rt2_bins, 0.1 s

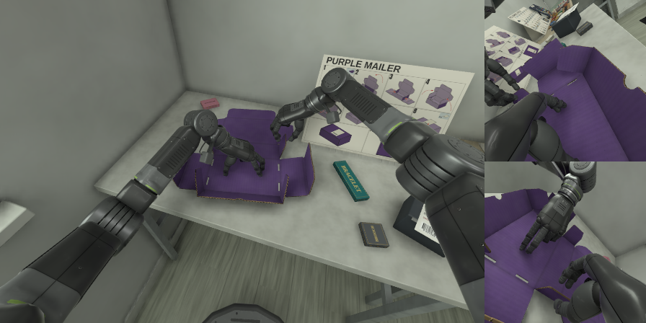R 640 -109 80, 7 3 -100, 9 100 4, 25, tips 15 27 125, 23 67 125, 6 67 125, -10 40 66, -22 39 59. L 536 25 16, 1 -3 -100, -9 100 -3, 96, tips 15 9 123, 24 -102 125, 6 -102 125, -10 -40 66, -21 -39 59. Base. Head 3 44. Camera 109 4 545, 67 4 -74, 5 -100 0

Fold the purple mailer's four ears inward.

0 128 128 124 128 128 128 187 128 128 128 128 128 128 128 128 128 128 128 128 128 128 128 128 128 128 128 128 128 39 128 128 128 128 128 128 128 128 128 128 128 128 128 128 128 128 128 128 128 128
